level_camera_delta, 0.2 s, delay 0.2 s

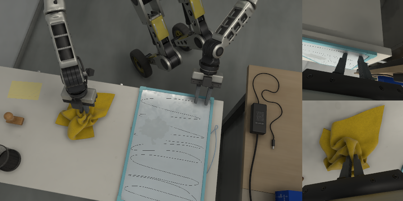R -258 971 331, -3 98 -20, 99 0 -16, 8. L 189 996 374, -13 71 -69, 98 0 -19, 30. Camera 1017, -1 94 35, 100 1 0

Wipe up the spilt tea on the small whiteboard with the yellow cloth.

R500511500500500500499 L500507501502500500500
